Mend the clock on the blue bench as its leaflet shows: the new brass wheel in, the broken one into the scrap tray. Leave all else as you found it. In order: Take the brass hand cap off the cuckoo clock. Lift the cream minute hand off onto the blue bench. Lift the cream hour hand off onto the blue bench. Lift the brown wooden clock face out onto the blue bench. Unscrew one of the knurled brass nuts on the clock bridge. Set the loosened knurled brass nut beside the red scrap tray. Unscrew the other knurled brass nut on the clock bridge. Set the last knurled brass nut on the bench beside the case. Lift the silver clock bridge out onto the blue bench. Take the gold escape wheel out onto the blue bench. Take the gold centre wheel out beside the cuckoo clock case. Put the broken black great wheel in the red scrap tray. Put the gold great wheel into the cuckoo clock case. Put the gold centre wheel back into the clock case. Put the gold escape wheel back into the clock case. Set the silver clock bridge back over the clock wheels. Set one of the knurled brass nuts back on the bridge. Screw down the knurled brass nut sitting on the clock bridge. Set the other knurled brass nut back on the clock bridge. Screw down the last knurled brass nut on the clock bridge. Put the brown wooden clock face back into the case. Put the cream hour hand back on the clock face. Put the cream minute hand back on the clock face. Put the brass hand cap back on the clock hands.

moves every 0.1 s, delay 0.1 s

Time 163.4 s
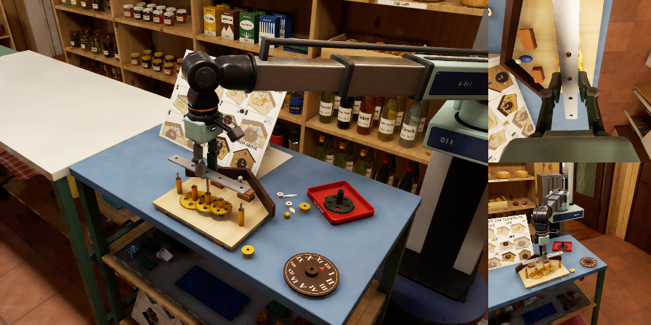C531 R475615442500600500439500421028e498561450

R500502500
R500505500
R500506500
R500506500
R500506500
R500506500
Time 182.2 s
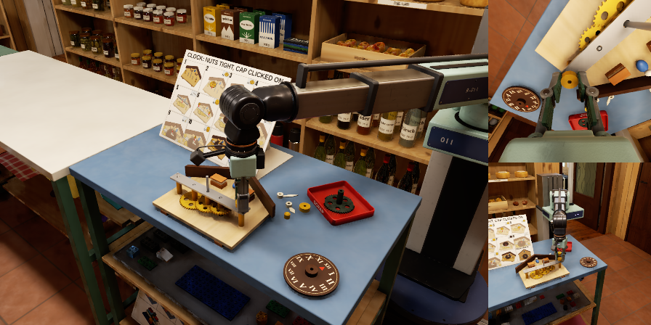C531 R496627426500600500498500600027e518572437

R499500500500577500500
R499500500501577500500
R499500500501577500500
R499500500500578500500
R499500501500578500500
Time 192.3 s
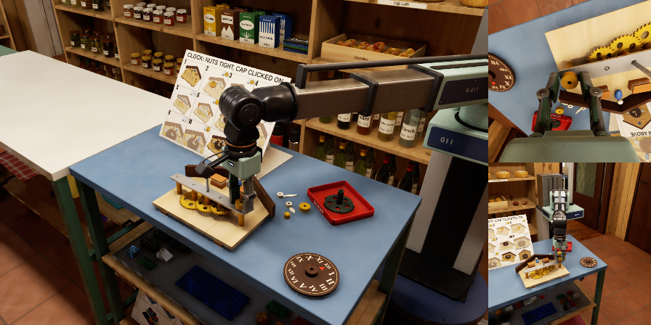C531 R495627426500600500421500561035e518572437

R500500500500424500500
R500500500500423500500
R500500500500423500500
R500500500500424500500
R500500500500424500500
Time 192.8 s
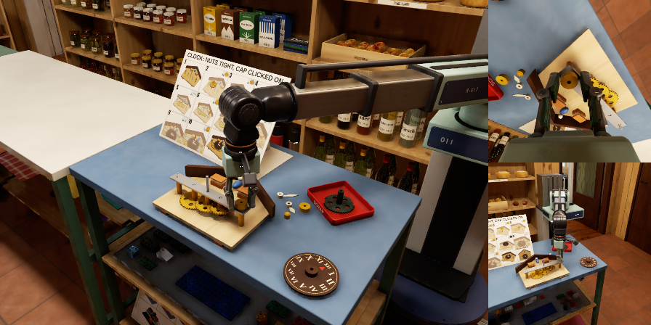C531 R495627426500600500410500456035e517572437

R500500500500424500500
R500500500500424500500
R500500500500424500500
R500500500500427500486
R500500500500448500500
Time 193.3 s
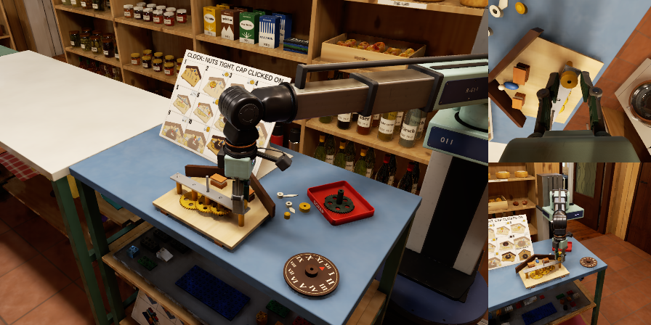C531 R495627426500600500498500400035e517572437

R500500500500472500500
hold
hold
hold
R500500500500500500492
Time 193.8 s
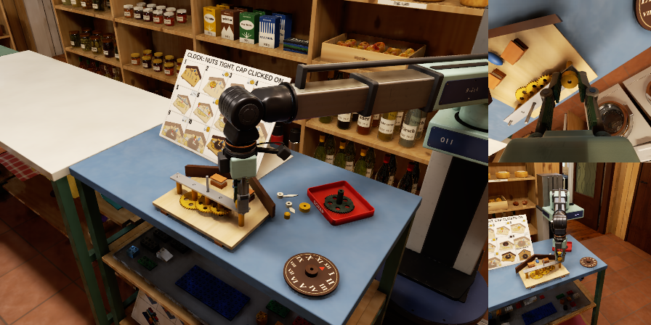C531 R495627426500600500522500402027e517572437

hold
hold
R500500500500524500500
R500500500500549500500
R500500500500568500500
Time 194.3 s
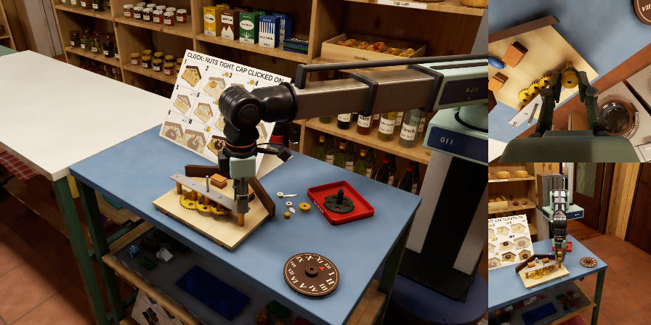C531 R495627426500600500500500400027e517572437

R500500500500575501500
R500500500500577501500
R500500500500578501500
R500500500500577500500
R500500499500577500500
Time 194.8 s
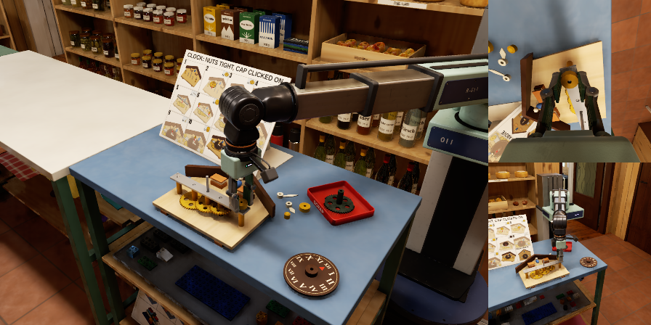C531 R495627426500600500411500455027e518572437

R500500499500577500500
R499500499500578500500
R499500499500578501500
R499500499500578501500
R499500499500577501500
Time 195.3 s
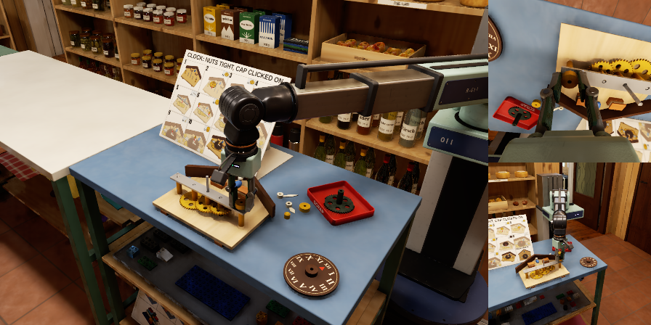C531 R495627426500600500421500561027e518572437

R499500499500577501500
R499500499500577501500
R499500500500578500500
R499500500500578500500
R499500500500578500500
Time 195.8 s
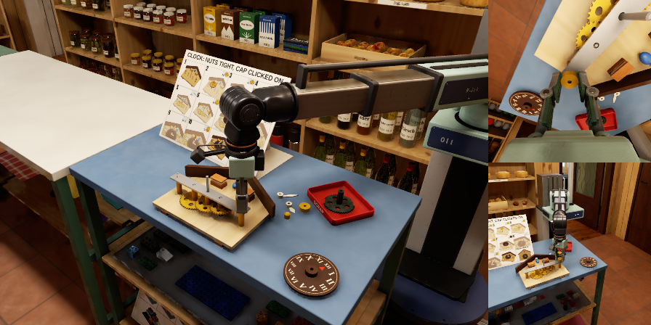C531 R496627426500600500520500598027e518572437

R499500500500577500500
R499500500500577500500
R499500500500577500500
R499500500500578500500
R499500500500578500500
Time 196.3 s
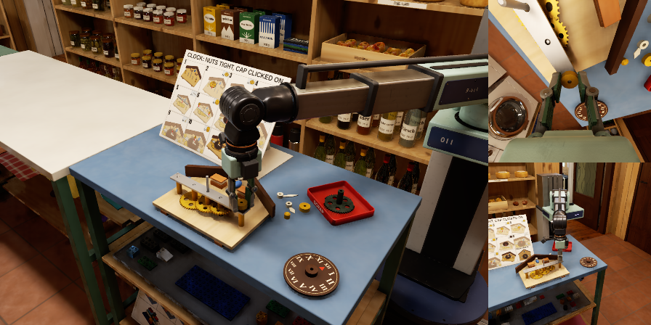C531 R495627426500600500594500535027e518572437

R499500500500578500500
R499500501500577500500
R499500501500573500500
R500499501500552500500
R500499500500529500500
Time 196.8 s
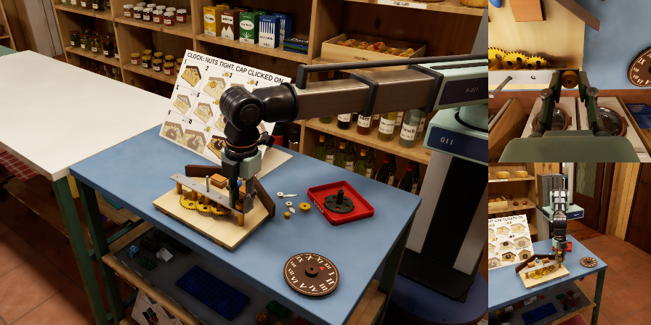C531 R495627426500600500570500429027e518572437

hold
hold
hold
hold
R500499500500496500510
R500499500500488500508
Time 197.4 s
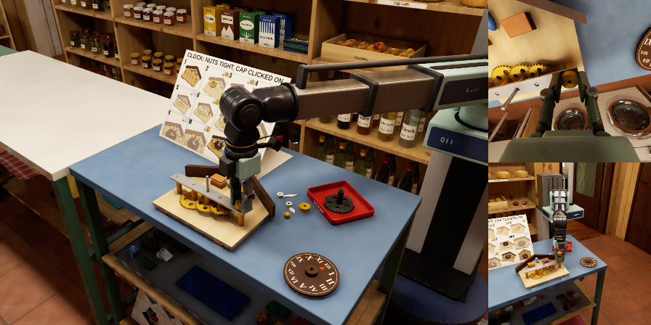C531 R495627426500600500563500422027e518572437

R500499500500468500500
R500501500500447499500
R500501500500432500500
R500500500500426500500
R500500500500424500500
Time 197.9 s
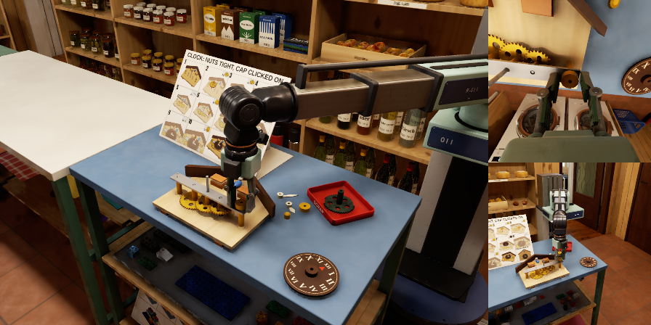C531 R495627426500600500596500473035e518572437

R500500500500424500500
R500500500500424500500
R500500500500424500500
R500500500500424500500
R500500500500424500500
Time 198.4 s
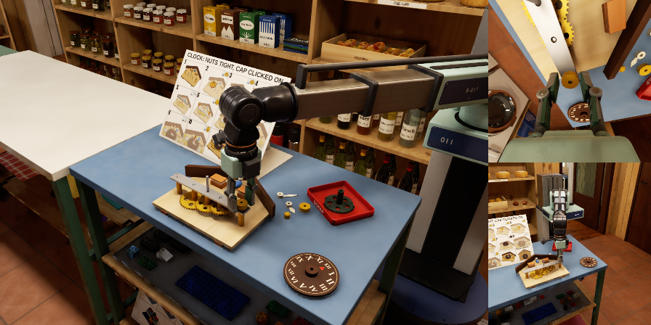C531 R495627426500600500568500574035e518572437

R500500500500424500500
R500500500500423500500
R500500500500423500500
R500500500500424500500
R500500500500424500500
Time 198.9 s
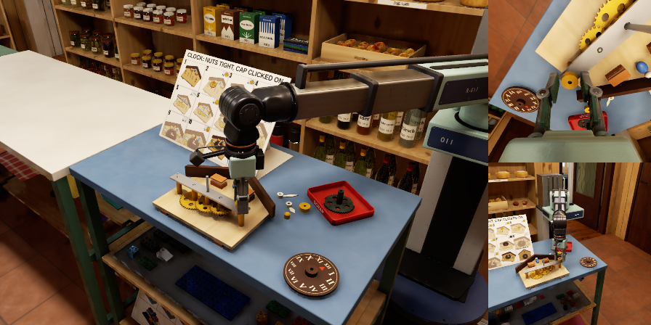C531 R495627426500600500464500593035e518572437

R500500500500424500500
R500500500500424500500
R500500500500424500500
R500500500500424501500
R500500500500423501500
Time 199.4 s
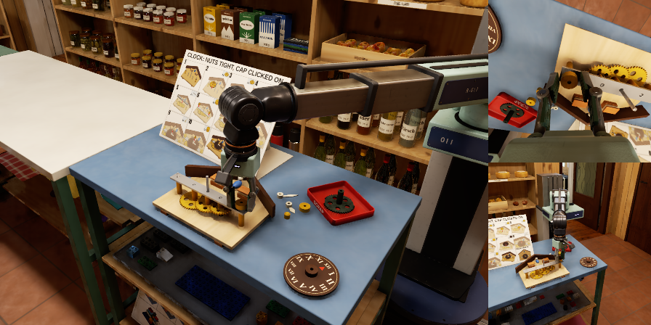C531 R495627426500600500401500510035e517572437

R500500500500423500500
R500500500500423500500
R500500500500424500500
R500500500500424500500
R500500500500424500500
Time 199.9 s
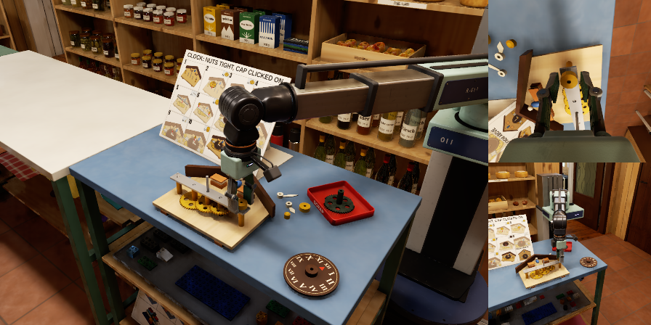C531 R495627426500600500447500416035e518572437

R500500500500428500486
R500500500500448500500
hold
hold
R500500500500497500500
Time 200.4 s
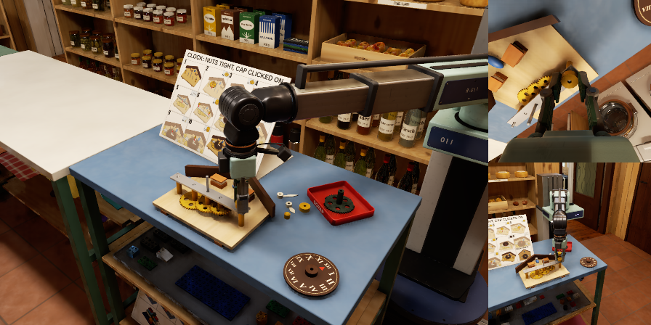C531 R495627426500600500521500402027e518572437

hold
R500500500500500500491
hold
hold
R500500500500522500500
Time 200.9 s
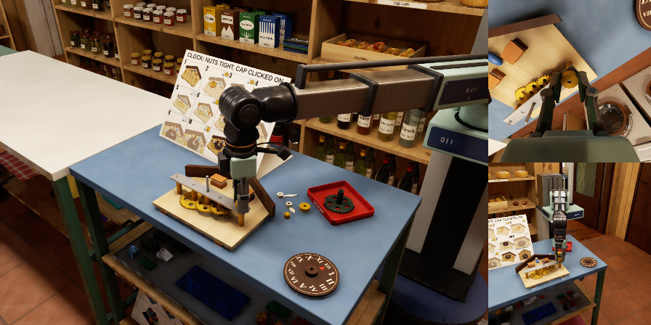C531 R495627426500600500522500403027e518572437

R500500500500544500500
R500500500500561500500
R500500500500566500500
R500500500500568500500
R500500500500568500500
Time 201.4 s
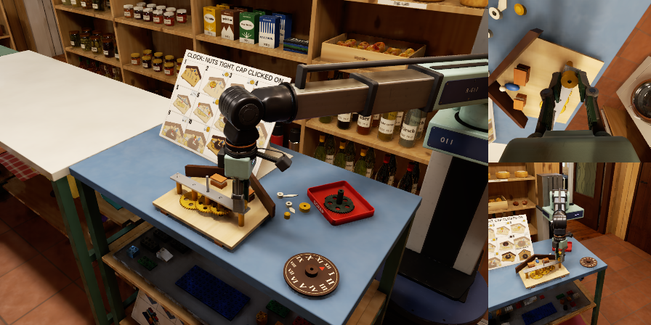C531 R495627426500600500456500410027e518572437

R500500500500568500500
R500500499500568500500
R500500499500569500500
R500500499500569500500
R499500499500569500500
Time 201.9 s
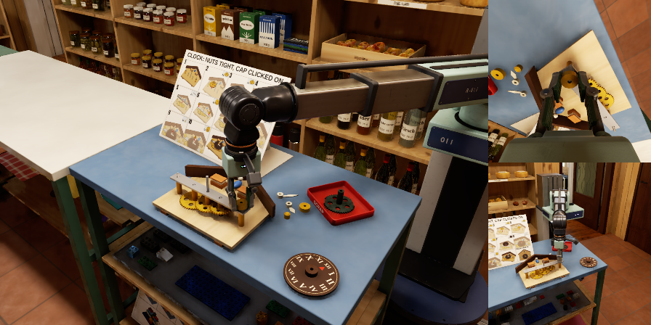C531 R495627426500600500401500488027e518572437

R499500499500568500500
R499500499500568500500
R499500499500565500500
R499500499500547500500
R499500499500526500500
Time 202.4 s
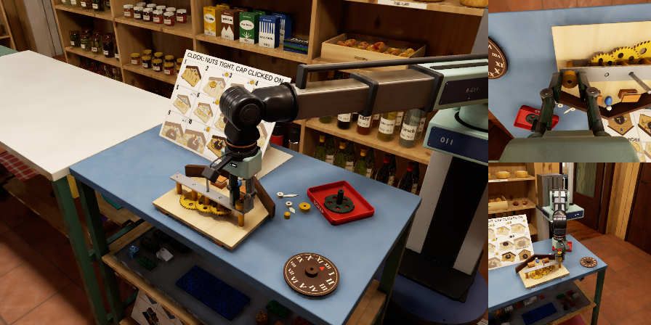C531 R496627426500600500433500574027e518572437

hold
hold
hold
hold
R500500500500501500513
hold
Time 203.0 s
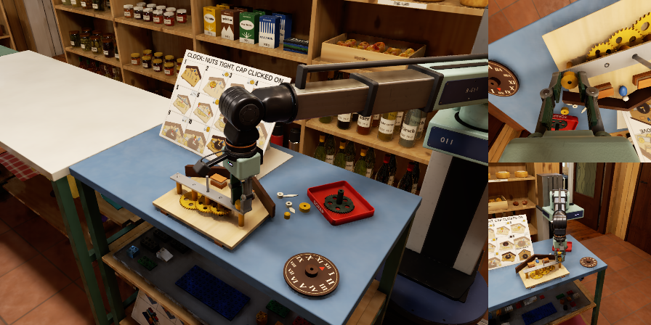C531 R495627426500600500444500583027e518572437

hold
hold
hold
hold
R500495500
R500487500
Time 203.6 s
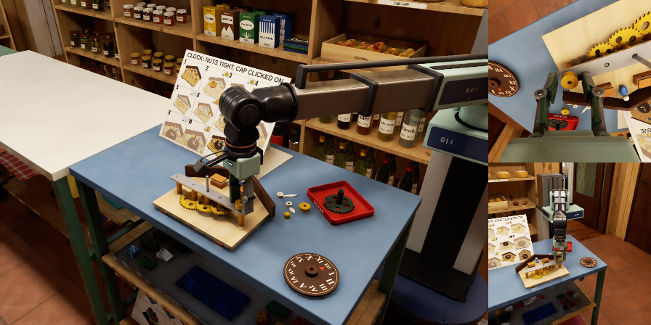C531 R495627426500600500445500583040e518572437

R503479502500502500500
R508475505500506500500
R520481510500509500500
R535494517500511500500
R547508523500511500500
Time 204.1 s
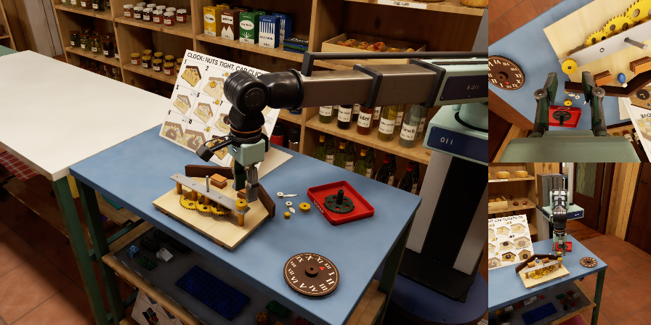C531 R499619428500600500450500587040e520566438

R555519527500511500500
R557524529500510500500
R558525530500510500500
R555527528500511500500
R551531525500511500500
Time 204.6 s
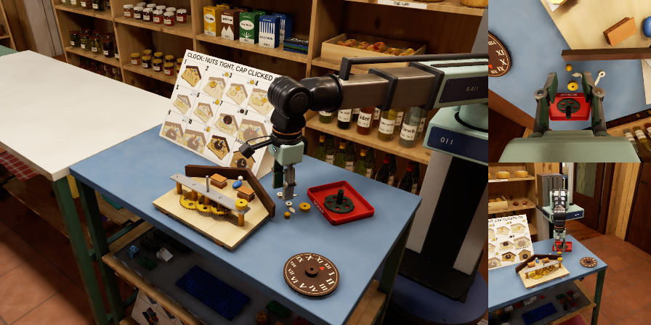C531 R524629441500600500466500594040e547574452

R540532520500511499500
R525528513500509500500
R513521507500507500500
hold
hold
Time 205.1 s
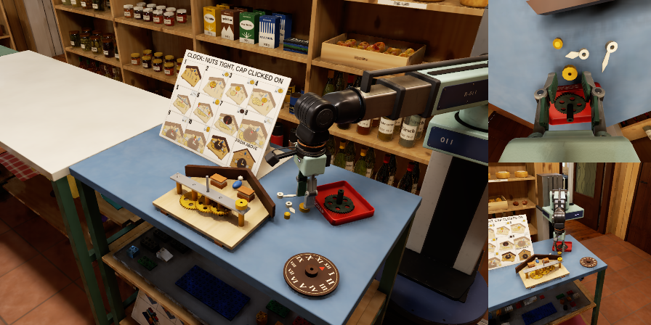C531 R535639446499600500478500598040e558583457

hold
hold
R500507500
R500514500
R499516500
R499514500
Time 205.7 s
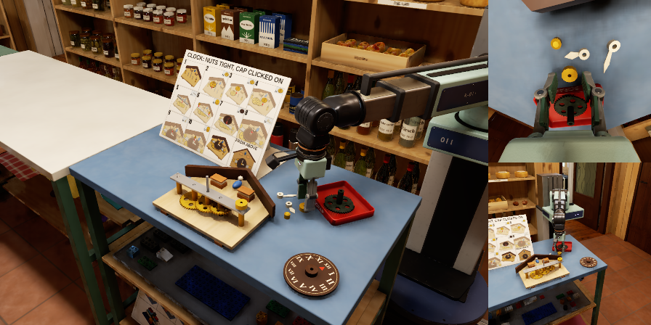C531 R535642446500600500478500598040e558586457

hold
hold
hold
R500500500500500500481
hold
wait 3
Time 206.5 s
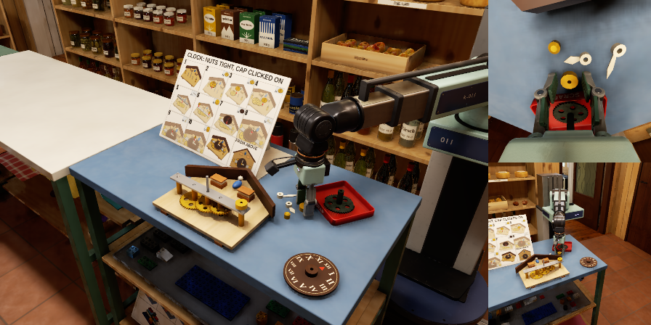C531 R535645446500600500478500598040e558588457

hold
hold
hold
hold
R500500500500500500492
hold
